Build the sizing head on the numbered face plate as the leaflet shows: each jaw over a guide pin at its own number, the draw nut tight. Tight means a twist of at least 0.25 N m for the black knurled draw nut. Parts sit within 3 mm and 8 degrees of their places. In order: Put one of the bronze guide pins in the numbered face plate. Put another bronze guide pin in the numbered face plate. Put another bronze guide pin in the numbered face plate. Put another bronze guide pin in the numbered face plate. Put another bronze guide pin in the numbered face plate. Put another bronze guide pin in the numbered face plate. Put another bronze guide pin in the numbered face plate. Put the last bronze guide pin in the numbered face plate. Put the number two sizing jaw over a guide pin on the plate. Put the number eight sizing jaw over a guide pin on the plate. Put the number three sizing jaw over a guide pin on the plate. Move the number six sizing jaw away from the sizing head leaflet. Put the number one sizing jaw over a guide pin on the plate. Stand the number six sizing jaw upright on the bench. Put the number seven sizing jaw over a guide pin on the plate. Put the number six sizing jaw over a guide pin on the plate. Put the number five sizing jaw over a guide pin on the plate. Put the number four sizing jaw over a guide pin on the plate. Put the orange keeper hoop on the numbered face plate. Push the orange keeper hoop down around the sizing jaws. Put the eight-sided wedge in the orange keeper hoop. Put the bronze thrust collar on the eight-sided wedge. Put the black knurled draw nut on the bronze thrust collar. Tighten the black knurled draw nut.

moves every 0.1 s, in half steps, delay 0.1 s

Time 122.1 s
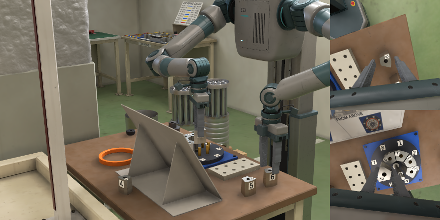C516 R531655686500600500482500598038e494595763 L588670629500600500540500408060e659562608

R500556504 L502518504
R500550504
R502540504
R502524504 L500498502
R502510502
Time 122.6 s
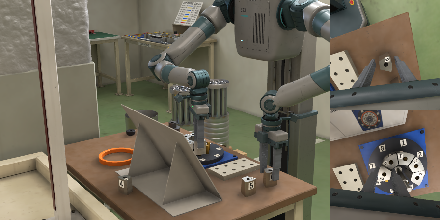C516 R531666686500600500482500598038e497599764 L588673629500600500540500408060e659563608

R500500502
L500498502500500500460
L500498502500500500460
L500498502498500500460
L500498504500500500490
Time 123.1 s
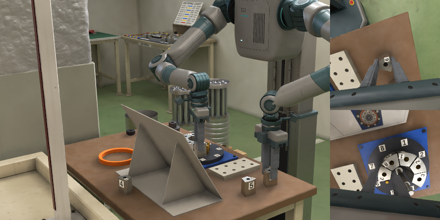C516 R531667686500600500482500598038e497599764 L588673629500600500540500408037e659563608

R500500502500502500510 L500498504500500500490
R500500502500502500507 L500498504500500500490
hold
hold
L500494504
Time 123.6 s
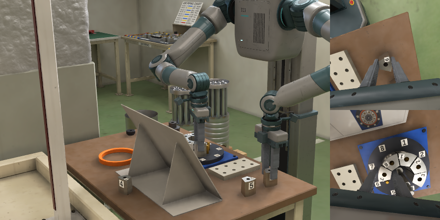C516 R531667686500600500482500598045e497599764 L588673629500600500540500408038e659563608

L496474508
L491452517498496500500
L476426535498490500500
R500494504 L463412560500486500500
R500474504 L450410579500482500500e447490489
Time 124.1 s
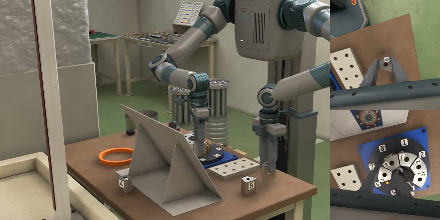C516 R531667686500600501483499598045e497599764 L585664633500600500544500410038e657561607

R498452504 L441414591500478500500
R490444501 L435426600500476500500
R476450497 L431438606500476500500
R450462499 L428456612500474500500
R422472504 L424470614500474502500
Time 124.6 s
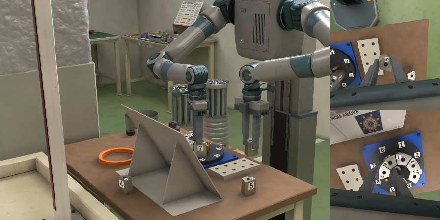C516 R527658686500600500482500598045e494595764 L572651653501600500558499419038e639563606

R399480521 L422482616500472502500e359536521
R384484538 L420488618500472502500e357538530
R377488551 L420492618500472500500e356538538
R375492557 L418494616502472500500e358540550
R375498557 L414498607500474500500e363540557
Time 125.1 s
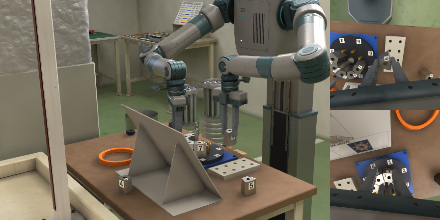C516 R501656693500600500482500598045e485589775 L553649678500600500574499433037e609572612

R375500557498500500483 L411500597500476502500e375536561
R375504559 L418504578500480502500e397530556
R375506559 L433504560500484502500e422520546
R377512559 L456502536e452512531
R379518558 Le477504515
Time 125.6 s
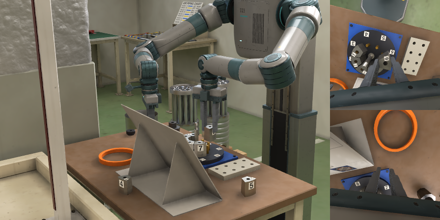C516 R478657704501600500482500598028e478585789 L539650691500600499582500442037e589577623

R381530558
R385542556500500502500 L500496502
R391552554
R397558552
R412554543
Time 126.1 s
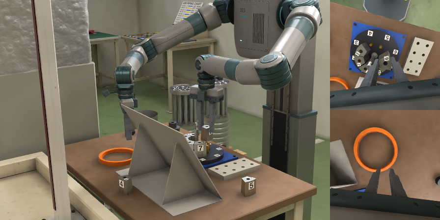C516 R454666714501600500482500598028e477585796 L538651692500600500582500443037e588578623

R432544536
R459526522
hold
hold
hold
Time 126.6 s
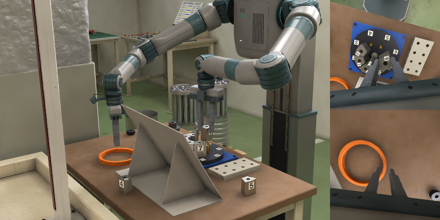C516 R445672719500600500482500598028e477586796 L538651692500600500582500443037e588578623

hold
hold
R502498502
R504498500 L502496500
R504498498 L504496498
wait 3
